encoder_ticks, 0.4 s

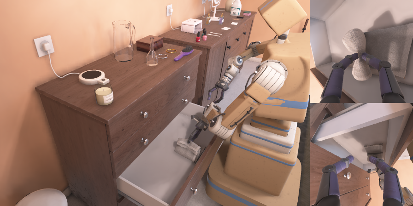R joints 65 48 -88 117 -34 -23 -24, 384 -107 217, 24 59 -77, -93 38 0, 38, tips 0 -28 146, 0 27 147. L joints 36 13 -71 83 -14 -105 158, 381 223 100, 28 57 -77, -6 -80 -60, 4, tips 0 8 146, 0 -13 148. Torso joints 215. Camera 28 1172 1020, 45 -70 -55, -84 -54 1
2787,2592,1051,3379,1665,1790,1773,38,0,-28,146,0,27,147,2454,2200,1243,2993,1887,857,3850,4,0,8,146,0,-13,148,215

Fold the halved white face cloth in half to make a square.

2787,2593,1051,3379,1665,1790,1773,38,0,-28,146,0,27,147,2494,2042,1129,2720,1941,918,3878,0,0,0,143,0,4,141,214
